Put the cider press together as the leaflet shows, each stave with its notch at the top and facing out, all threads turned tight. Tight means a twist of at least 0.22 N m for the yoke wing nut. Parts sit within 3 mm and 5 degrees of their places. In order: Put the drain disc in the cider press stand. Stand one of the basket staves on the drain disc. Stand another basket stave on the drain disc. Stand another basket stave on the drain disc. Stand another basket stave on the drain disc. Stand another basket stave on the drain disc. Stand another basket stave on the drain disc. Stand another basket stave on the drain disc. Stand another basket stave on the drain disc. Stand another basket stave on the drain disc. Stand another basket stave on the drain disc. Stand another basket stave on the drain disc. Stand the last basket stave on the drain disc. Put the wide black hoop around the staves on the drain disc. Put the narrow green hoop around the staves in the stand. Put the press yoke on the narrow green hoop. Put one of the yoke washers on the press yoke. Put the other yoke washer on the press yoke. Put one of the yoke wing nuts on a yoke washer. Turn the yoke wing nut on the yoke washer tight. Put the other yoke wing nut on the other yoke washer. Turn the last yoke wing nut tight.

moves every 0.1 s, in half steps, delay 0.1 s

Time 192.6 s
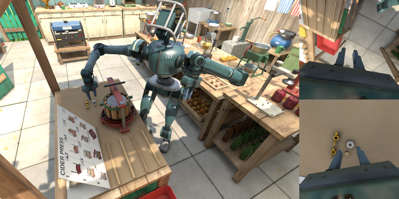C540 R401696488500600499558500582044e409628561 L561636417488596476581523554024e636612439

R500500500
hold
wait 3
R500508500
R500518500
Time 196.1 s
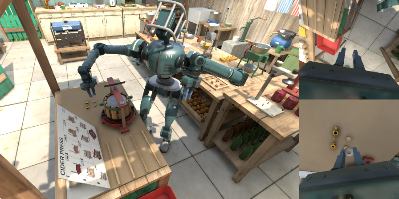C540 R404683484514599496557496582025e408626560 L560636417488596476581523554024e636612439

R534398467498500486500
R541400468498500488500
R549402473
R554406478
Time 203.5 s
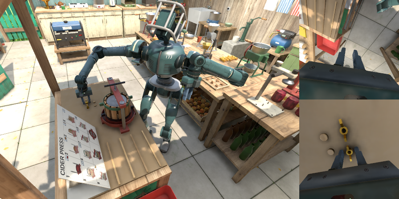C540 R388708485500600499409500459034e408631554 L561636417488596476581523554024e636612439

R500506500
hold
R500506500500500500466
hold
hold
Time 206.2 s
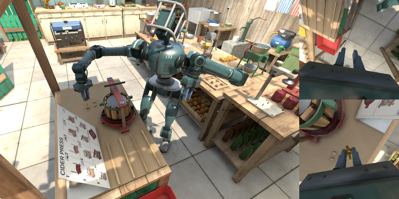C540 R409666447505599484456488411018e410621528 L560636417488596476581523554024e636612439

R573446437497470504500
R576448439499470506500
R582450444501470506500e535466433
R585452449501472504500
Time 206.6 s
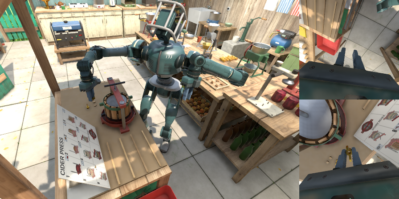C540 R425655434505599484479486403018e417615513 L560636417488596476581523554024e636612439

R588454455503472505500
R591456460503472505500
R593458464505472505500
R590464472507474505500
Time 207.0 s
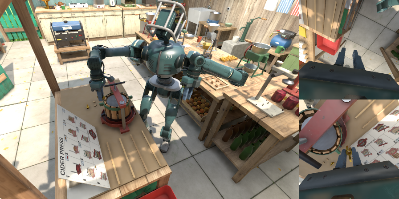C540 R444645425504599488500488401018e427609500 L560636417488596476581523554024e636612439

R589470476507476505500
R579478484508480503500
R571486489508482503500
R556494495508484503500
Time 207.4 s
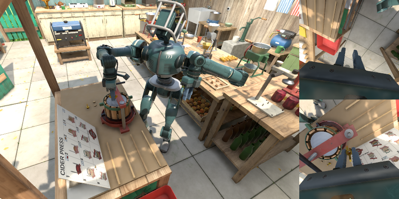C540 R464639420502600495519495402018e439605490 L560636417488596476581523554024e636612439

R541502496508486503500
R522504499506490501500
R510504500
hold
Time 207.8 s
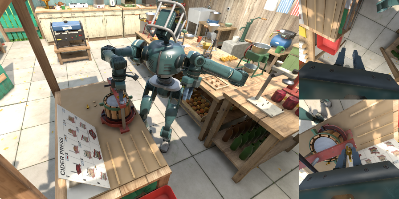C540 R470639419501600499526499403018e443605487 L561636417488596476581523554024e636612439

hold
hold
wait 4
R500504500
R500506500500500502500
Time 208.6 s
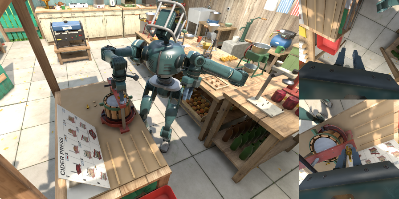C540 R470640419501600499526499403018e443605487 L561636417488596476581523554024e636612439

R500510500
R500510498
R498510498
R498508500
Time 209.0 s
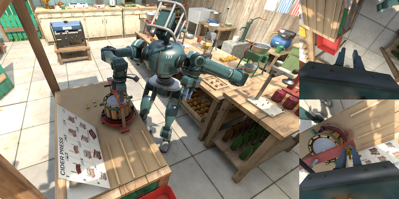C540 R470642419500600499526499403018e443606487 L561636417488596476581523554024e636612439

R500506500
R500504500
hold
hold
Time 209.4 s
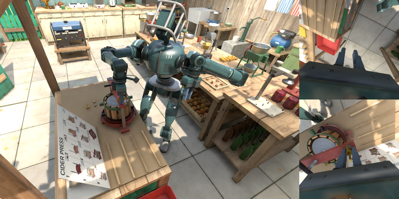C540 R470643419500600499526499403018e443606487 L560636417488596476581523554024e636612439

hold
R500502500
R500504500
R500506500
R500506500500504500500
R502504500500524502500
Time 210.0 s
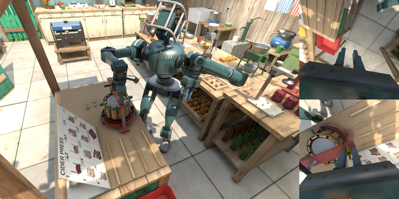C540 R470644419500600499526499403018e442607487 L560636417488596476581523554024e636612439

R502500502500548502500
R502502500500576500500
R502502500498598500500
R502502500498610502500
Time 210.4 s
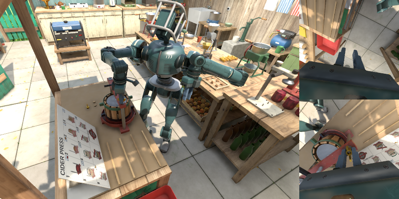C540 R470644419499600499474499404018e443606487 L560636417488596476581523554024e636612439

R502502500498614500500
R502500500498614500500
R502500500498614502500e501486504
R502500500498612502500
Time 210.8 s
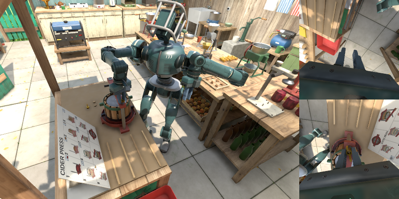C540 R470644419499600500411500455018e443605487 L560636417488596476581523554024e636612439

R502500498498608502500
R502500498498590502500
R502502498498566502538
R502502498498538502500
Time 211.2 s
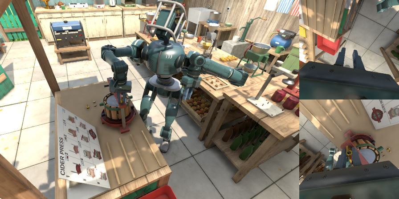C540 R471644419500600500402500520018e443603487 L560636417488596476581523554024e636612439

hold
R500498500500502502500
hold
R500500500500498500500
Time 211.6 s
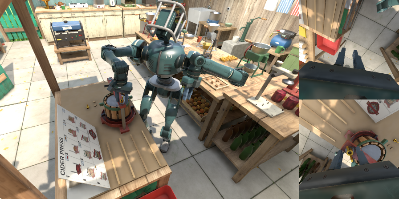C540 R471644419499600500403499525050e444603487 L561636417488596476581523554024e636612439

R498500500500490500500
R498500500500468500500
R498498502500442500500
R500498502500420498500
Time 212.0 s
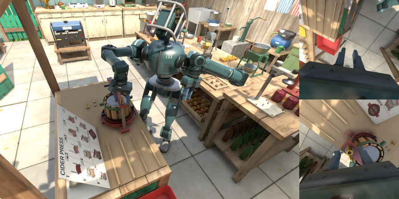C540 R471644419499600500400499503056e443603487 L561636417488596476581523554024e636612439

R500498500500406498500
R498498500500400500500
R498496500500398500500
R500498500502400500500
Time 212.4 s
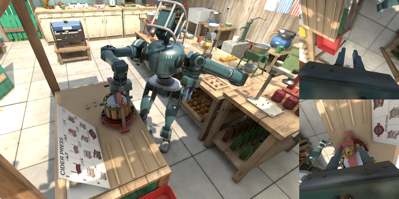C540 R470643419500600499423499436056e442605487 L561636417488596476581523554024e636612439

R498498500502404500500
R500498500500422500500
R500498502500446498500
R500500500500472498500
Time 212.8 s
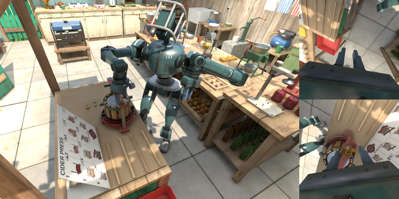C540 R470643420500600499470499405056e442606487 L560636417488596476581523554024e636612439

R500500500500490500500
R500500500
hold
hold
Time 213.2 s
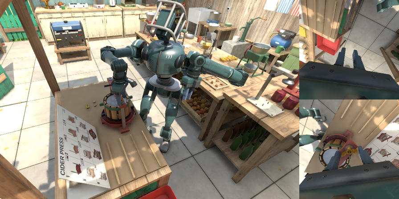C540 R470643419500600499474499403056e442606487 L560636417488596476581523554024e636612439

hold
hold
R491496505
R480492511
R475492529500498500500
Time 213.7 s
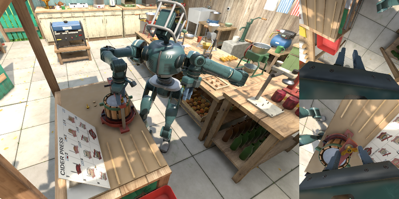C540 R467642421500600499474499403056e440605488 L561636417488596476581523554024e636612439

R477494545500494500500
R496496554500490500500
R518498553500488500500
R537500538502488500500
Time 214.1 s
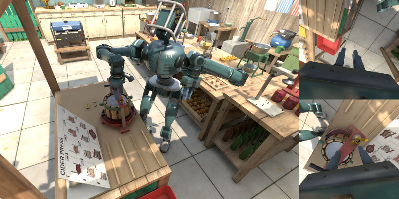C540 R467641431500600498481498402056e432606495 L560636417488596476581523554024e636612439

R544500517502488500500
R544500491502488500500
R539500470500486498500
R519500454500486498500
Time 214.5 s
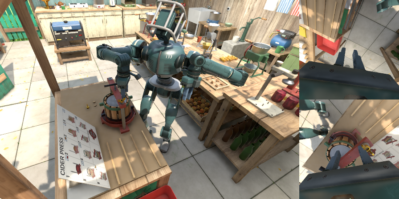C540 R476641430500600499490499401056e436605492 L560636417488596476581523554024e636612439

R494502450500486500500
R470502459500486500500
R452502472498486500500
R444502495498488500500
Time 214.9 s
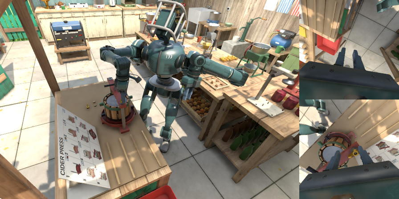C540 R470642422501600499501499400056e440606488 L561636417488596476581523554024e636612439

R446502520500488500500
R466500539500488502500
R488500549500488502500
R513500547500488500500
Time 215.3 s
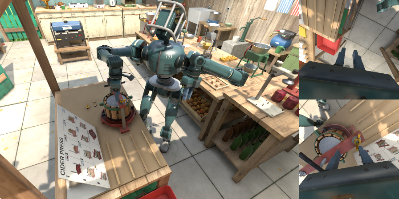C540 R464642430500600498510498401056e433607495 L560636417488596476581523554024e636612439

R533500536500486498500
R545500511502486500500
R546500489502486500500
R536500467500486500500
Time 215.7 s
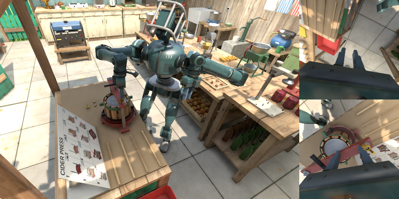C540 R473642431500600499520499402056e434607494 L561636417488596476581523554024e636612439

R516502452500488500500
R490502450500488500500
R468502457500486500500
R451500476498486500500
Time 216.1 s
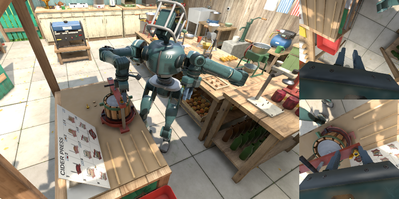C540 R470642422501600500530499405056e440607488 L561636417488596476581523554024e636612439

R444500497498488500500
R450500522500488500500
R467500541500488500500
R493500547500488500500e462496537
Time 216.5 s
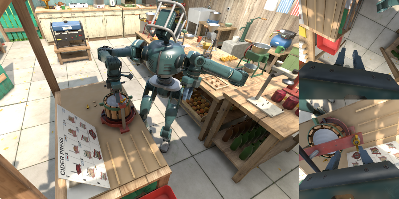C540 R461642426501600499538499407056e434607493 L561636417488596476581523554024e636612439

R515500547500486500500
R536500530500486500500
R547500507502486500500
R547500483502486500500
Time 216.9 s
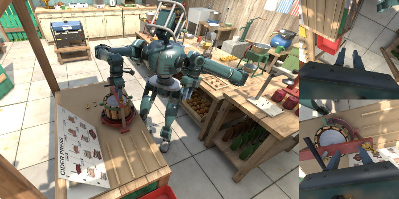C540 R468642431501600499548499412056e432607496 L560636417488596476581523554024e636612439

R534500463500488500500
R510502451500488500500
R490502448500486500500
R466502458498486500500
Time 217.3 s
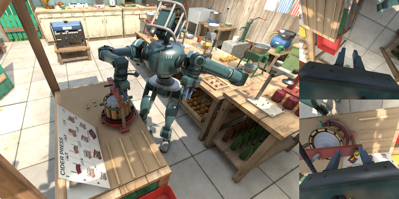C540 R470642422501600500557499418056e440606489 L561636417488596476581523554024e636612439

R449502476498488500500
R445500501498488500500
R452500525500488500500
R473500542500488500500
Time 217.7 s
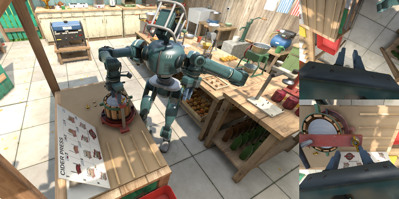C540 R460642423501600499564498423056e436607491 L561636417488596476581523554024e636612439

R494500550500488500500
R520500542500486500500
R538500526500486500500
R548500502502486500500
